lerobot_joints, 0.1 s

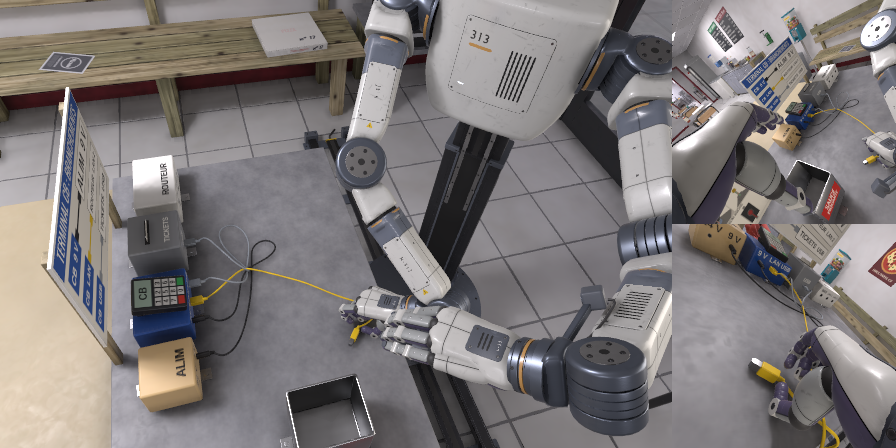R joints 55 -7 -104 52 39 -114 157, 499 -62 825, 11 -32 -94, 7 -94 33, 10, tips 18 30 106, 18 66 108, 7 43 75, -10 40 66, -21 39 60. L joints 74 20 -46 49 107 -90 -62, 650 93 1180, -11 -33 -94, -2 94 -33, 96, tips 15 12 123, 21 -106 124, 4 -106 125, -13 -107 122, -28 -104 102. Torso joints 819. Base. Camera 976 84 1774, -58 -26 -77, -47 88 6
{"right_j1.pos": 54.9, "right_j2.pos": -7.3, "right_j3.pos": -103.6, "right_j4.pos": 52.2, "right_j5.pos": 38.8, "right_j6.pos": -113.6, "right_j7.pos": 156.8, "right_grip.pos": 10, "right_thumb_x.pos": 17.5, "right_thumb_y.pos": 29.8, "right_thumb_z.pos": 105.7, "right_index_x.pos": 17.6, "right_index_y.pos": 65.5, "right_index_z.pos": 107.6, "right_middle_x.pos": 6.6, "right_middle_y.pos": 43.3, "right_middle_z.pos": 74.6, "right_ring_x.pos": -9.6, "right_ring_y.pos": 40.5, "right_ring_z.pos": 65.7, "right_little_x.pos": -21.0, "right_little_y.pos": 39.0, "right_little_z.pos": 59.7, "left_j1.pos": 74.2, "left_j2.pos": 20.4, "left_j3.pos": -45.7, "left_j4.pos": 49.1, "left_j5.pos": 106.9, "left_j6.pos": -89.9, "left_j7.pos": -61.6, "left_grip.pos": 100, "left_thumb_x.pos": 15.1, "left_thumb_y.pos": 12.0, "left_thumb_z.pos": 123.1, "left_index_x.pos": 21.1, "left_index_y.pos": -105.7, "left_index_z.pos": 124.2, "left_middle_x.pos": 4.0, "left_middle_y.pos": -106.2, "left_middle_z.pos": 125.3, "left_ring_x.pos": -12.5, "left_ring_y.pos": -106.9, "left_ring_z.pos": 121.6, "left_little_x.pos": -28.1, "left_little_y.pos": -104.4, "left_little_z.pos": 102.2, "t1.pos": 819.1, "forward.pos": 0.0, "left.pos": 0.0, "turn_left.pos": 0.0}

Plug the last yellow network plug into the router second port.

{"right_j1.pos": 54.5, "right_j2.pos": -7.7, "right_j3.pos": -103.9, "right_j4.pos": 51.1, "right_j5.pos": 38.6, "right_j6.pos": -113.2, "right_j7.pos": 156.5, "right_grip.pos": 3, "right_thumb_x.pos": 17.2, "right_thumb_y.pos": 33.6, "right_thumb_z.pos": 105.8, "right_index_x.pos": 17.6, "right_index_y.pos": 60.6, "right_index_z.pos": 107.6, "right_middle_x.pos": 6.6, "right_middle_y.pos": 43.3, "right_middle_z.pos": 74.7, "right_ring_x.pos": -9.6, "right_ring_y.pos": 40.5, "right_ring_z.pos": 65.7, "right_little_x.pos": -21.6, "right_little_y.pos": 38.8, "right_little_z.pos": 59.7, "left_j1.pos": 74.4, "left_j2.pos": 20.2, "left_j3.pos": -45.8, "left_j4.pos": 48.6, "left_j5.pos": 106.9, "left_j6.pos": -90.0, "left_j7.pos": -61.8, "left_grip.pos": 100, "left_thumb_x.pos": 15.1, "left_thumb_y.pos": 12.0, "left_thumb_z.pos": 123.1, "left_index_x.pos": 21.1, "left_index_y.pos": -105.7, "left_index_z.pos": 124.2, "left_middle_x.pos": 4.0, "left_middle_y.pos": -106.2, "left_middle_z.pos": 125.3, "left_ring_x.pos": -12.5, "left_ring_y.pos": -106.9, "left_ring_z.pos": 121.6, "left_little_x.pos": -28.1, "left_little_y.pos": -104.4, "left_little_z.pos": 102.2, "t1.pos": 818.7, "forward.pos": 0.0, "left.pos": 0.0, "turn_left.pos": 0.0}
